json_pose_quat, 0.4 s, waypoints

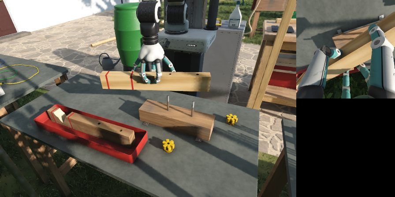R 570 85 224, 0 0 -100, 95 32 0, 37, tips 0 -26 146, 90 -31 144, 15 23 146, -14 22 146, -91 -31 144. Base. Camera 1178 403 584, -72 -41 -56, -46 89 -6
{"arm": {"position": [0.570, 0.085, 0.224], "rotation": [0.002, -0.583, -0.813, -0.001], "gripper": 0.037, "thumb": [0.000, -0.026, 0.146], "index": [0.090, -0.031, 0.144], "middle": [0.015, 0.023, 0.146], "ring": [-0.014, 0.022, 0.146], "little": [-0.091, -0.031, 0.144]}, "base": [0.000, 0.000, 0.000]}

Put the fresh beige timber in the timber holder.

{"arm": {"position": [0.570, 0.085, 0.210], "rotation": [0.002, -0.705, -0.709, 0.001], "gripper": 0.022, "thumb": [0.000, 0.001, 0.129], "index": [0.089, -0.029, 0.145], "middle": [0.013, -0.001, 0.135], "ring": [-0.013, -0.004, 0.134], "little": [-0.090, -0.029, 0.145]}}
